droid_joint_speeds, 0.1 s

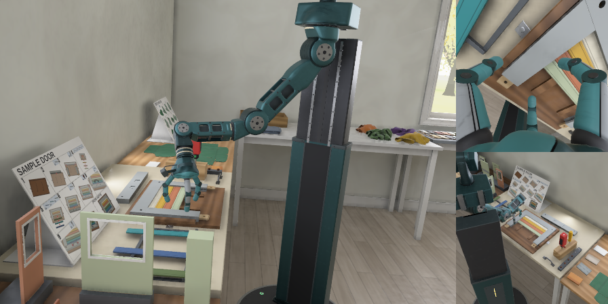R joints 46 35 53 40 -90 85, 460 -299 873, 0 -1 -100, -68 -74 1, 101, tips 0 -63 153, 50 29 153, -48 28 152. Torso joints 778. Base. Camera 1516 465 1379, -84 -48 -24, -51 86 7

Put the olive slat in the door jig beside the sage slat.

[-0.25, 0.04, 0.02, -0.03, 0.20, 0.33, 0.44, 0.000, 0.026, 0.000, -0.031, -0.020, 0.000, 0.029, -0.017, 0.000, 0.000, 0.000, 0.000, 0.00]
